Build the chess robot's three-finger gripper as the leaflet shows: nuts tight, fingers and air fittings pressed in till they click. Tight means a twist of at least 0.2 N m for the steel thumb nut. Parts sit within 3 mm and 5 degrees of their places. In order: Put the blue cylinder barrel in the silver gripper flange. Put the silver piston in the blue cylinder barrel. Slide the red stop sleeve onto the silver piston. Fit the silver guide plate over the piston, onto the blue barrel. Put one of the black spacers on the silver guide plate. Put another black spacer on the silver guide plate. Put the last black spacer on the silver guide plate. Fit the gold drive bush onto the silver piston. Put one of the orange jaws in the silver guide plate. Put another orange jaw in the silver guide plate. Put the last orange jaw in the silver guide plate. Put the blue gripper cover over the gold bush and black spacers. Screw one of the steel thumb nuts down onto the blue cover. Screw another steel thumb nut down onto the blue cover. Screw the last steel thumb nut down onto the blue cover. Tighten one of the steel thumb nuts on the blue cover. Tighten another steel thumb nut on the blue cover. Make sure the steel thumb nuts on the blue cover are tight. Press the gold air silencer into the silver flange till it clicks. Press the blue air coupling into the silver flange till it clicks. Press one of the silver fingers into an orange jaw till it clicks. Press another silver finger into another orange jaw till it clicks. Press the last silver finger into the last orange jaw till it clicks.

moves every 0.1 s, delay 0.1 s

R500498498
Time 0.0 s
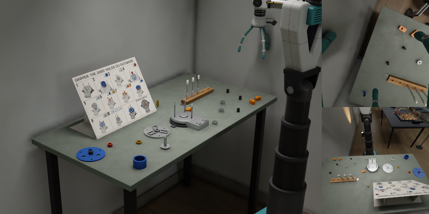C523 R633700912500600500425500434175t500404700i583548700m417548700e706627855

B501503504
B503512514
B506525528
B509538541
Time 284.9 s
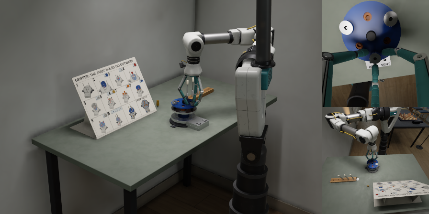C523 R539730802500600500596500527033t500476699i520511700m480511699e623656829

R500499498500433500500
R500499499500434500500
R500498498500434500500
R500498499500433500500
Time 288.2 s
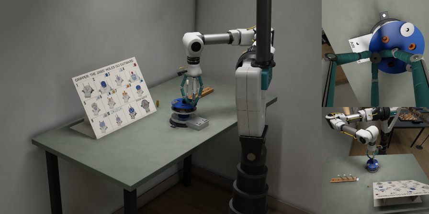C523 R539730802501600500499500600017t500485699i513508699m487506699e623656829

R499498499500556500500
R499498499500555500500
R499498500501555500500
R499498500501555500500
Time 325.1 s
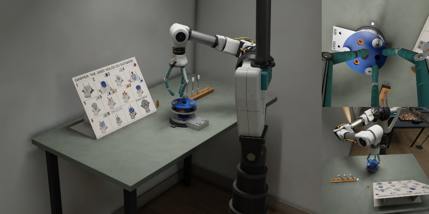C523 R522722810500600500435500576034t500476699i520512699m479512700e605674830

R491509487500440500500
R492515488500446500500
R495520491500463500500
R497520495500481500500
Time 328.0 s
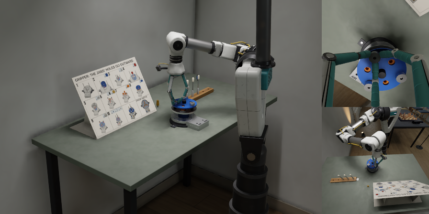C523 R519730806500600500556500583017t500483698i512508698m488507698e601679829

R498497499500557500500
R498498499501558501500
R499498499501558501500i478483489m524483488
R499498500501557501500
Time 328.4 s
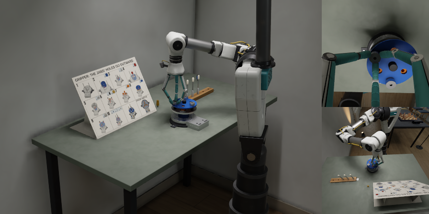C523 R519730806500600500596500529017t500484698i512509698m488507698e601678830

R499497500500557501500
R498497500500557500500
R498498500500558500500i476486489m522480488
R499498501500558500500m521478488e502494501
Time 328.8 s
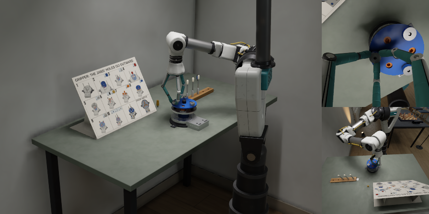C523 R519730805500600500593500463017t500484698i514506698m490510698e601679829

R499498501501558501500i474488489m520476488
R500497501501556500500
R500498501500545500500i473489489m519475488
R500498501500533500500
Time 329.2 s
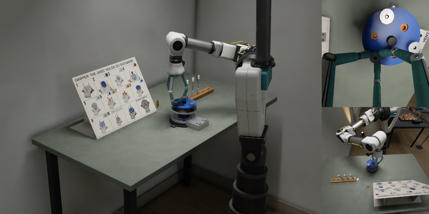C523 R518730805500600500550500414018t500484698i515505698m491511698e601679830

R501499499500499500500i472491488m517473487
hold
Ri472492489m517472488
hold
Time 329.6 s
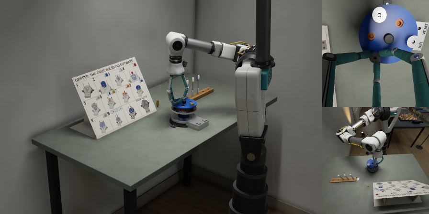C523 R518730805500600500545500410017t500484698i514506698m490510698e601679829

hold
Rt500517494i476492490m520480489
Rt500508498i489496497m508490496
Rt500499500i501500500m499500500
hold
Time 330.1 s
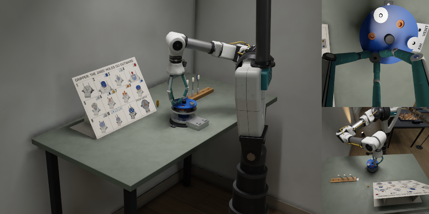C523 R518730805500600500546500411018t500484698i514507698m490510698e601679830

Rt500498500i501501500m498500500
Rt500498500i501501500
Rm499499500
Rt500500499
R500498499t500501500
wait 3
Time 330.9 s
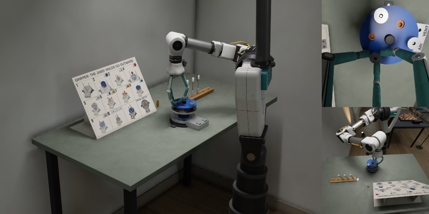C523 R518730806500600500546500411024t500482698i517508699m487512698e601679830

Rt500500502i498500501m496498501
Rt500501502i497500501
Rt500503501i496499501
Rt500505500i499500500
Rt500507497i491495496m509495497
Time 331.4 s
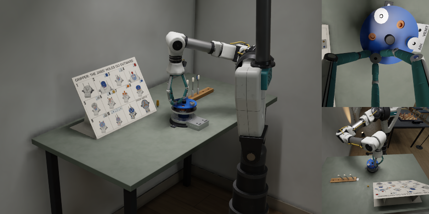C523 R518730806500600500546500411023t500483700i515508700m483510699e601679830

Rt500517493i477487490m523487491
Rt500517493i476486489m523487491
R501498498t500520492i472483487m526486489
Rt500524490i467481483m530484486
Rt500525490i466480483m531484485
Rt500526489i465479481m533484484
Rt500529487i461476478m537481481
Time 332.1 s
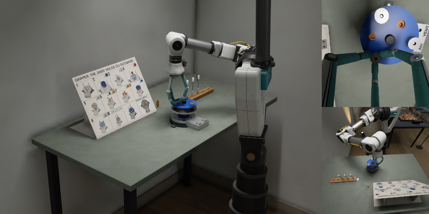C523 R518731806500600500546500411017t500486698i514508699m486507698e601679830

Rt500533485i456474474m542479477
Rt500535483i454472471m544478474
hold
R501497498501502501500t500534484
R502497498501505501500i454471471m544479475
R502497498500508500500
R501497498500509500500
R501497498500509500500
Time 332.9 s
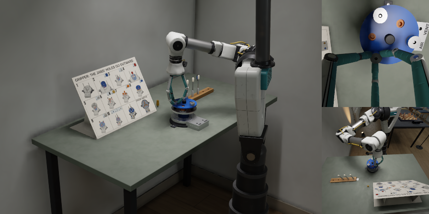C523 R518731806500600500542500409016t500487698i514507699m487507698e601679830

R502497498500508500500i454473472
R502498498500507500500
R502498498500506500500
R502497498501505500500
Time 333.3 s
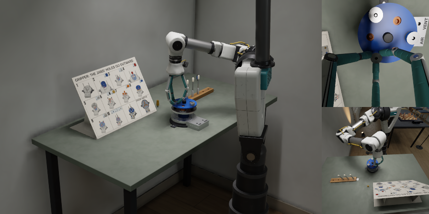C523 R518731806500600500533500406016t500487698i515506699m489508698e601679829

R502497498501505500500i452476472
R502497498500505500500
R502497498500506500500m541475475
R503497498500507500500
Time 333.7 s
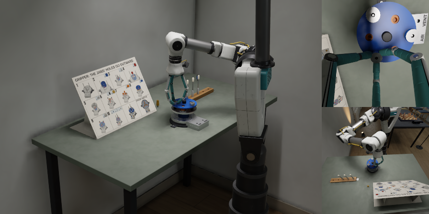C523 R518731806500600500527500404017t500487698i516505699m489509698e601679829

R503497498500508500500i450478472
R503497498500509500500
R503497498500511500500t501534485m539474476
R503497498500513500500
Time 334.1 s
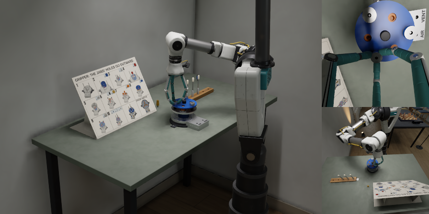C523 R518731806500600500519500402017t500487698i517505699m490510698e601679829

R503498498500515500500t501534485i448481472m537472476
R503498498500514500500t501534484i447482471m536471476
R504497498500512500500t501534484i446484471m535470476
R503497497500509500500t501534484m535468475
